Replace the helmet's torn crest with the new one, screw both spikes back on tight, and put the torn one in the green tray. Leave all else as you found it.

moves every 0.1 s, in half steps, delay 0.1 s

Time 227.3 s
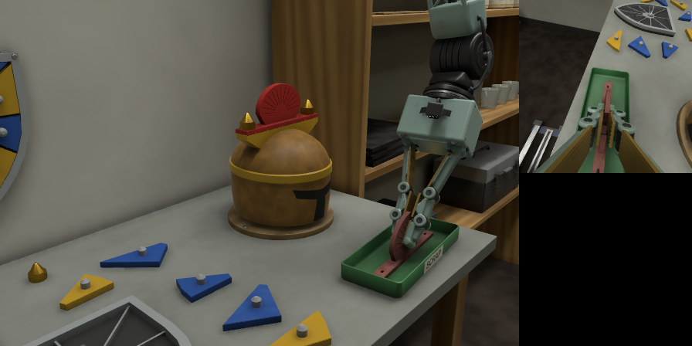C518 R561593442463582456423500564007e581406480

R500500500
hold
hold
hold
hold
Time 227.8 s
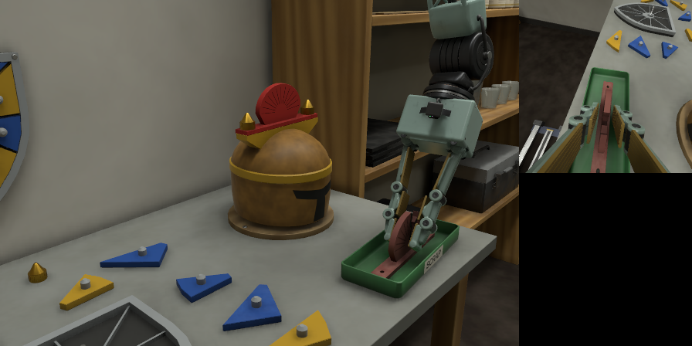C518 R561593442463582456423500564044e581406480

R500496500
R502480504
R507458507
R509430511
R503412516
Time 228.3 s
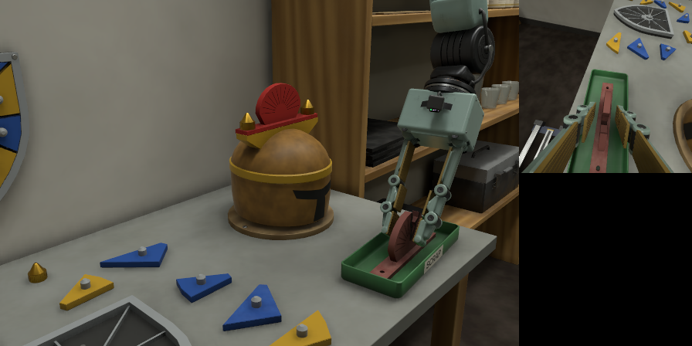C518 R562587443463582456423500564044e587398481

R488400527
R469400539
R460414542
R460430540
R467450529
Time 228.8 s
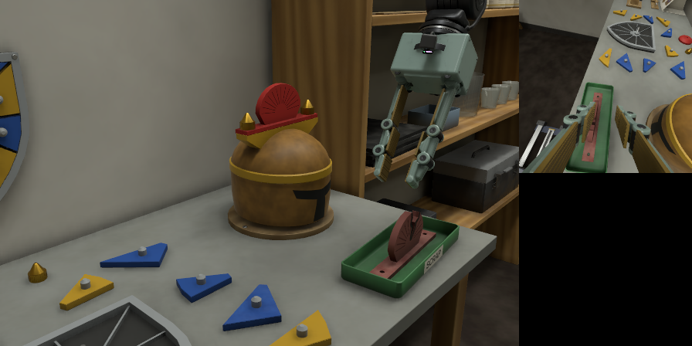C518 R557563451463582456423500564044e605375486

R478466518
R489484509
R496496502
hold
hold
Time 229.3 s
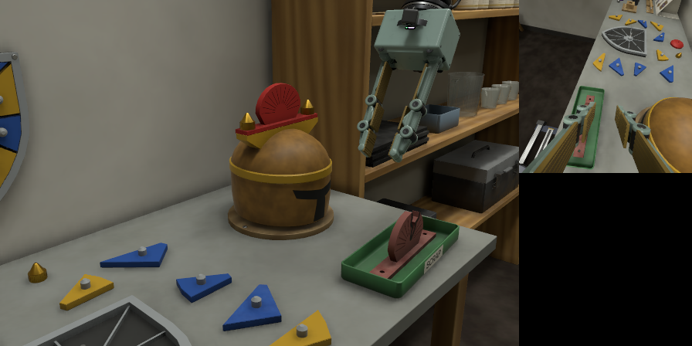C518 R552557455464582456423500564044e608372487

hold
hold
hold
hold
hold
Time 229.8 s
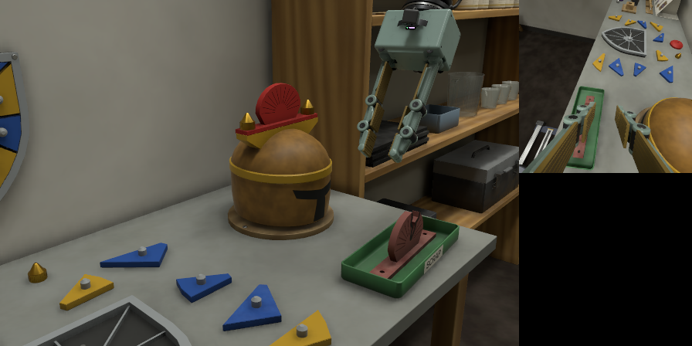C518 R552557454463582456423500564044e608372487

hold
hold
hold
hold
hold
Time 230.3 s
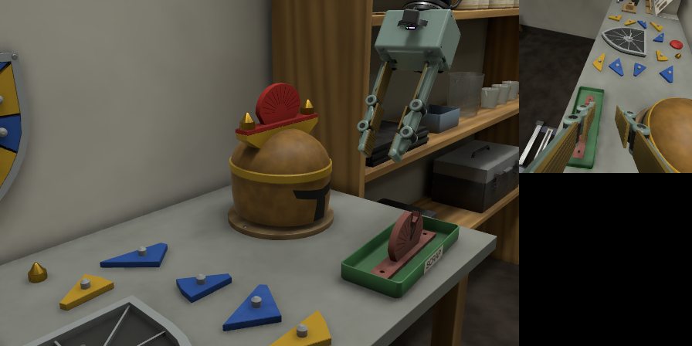C518 R553557454463582456423500564044e608372487

done
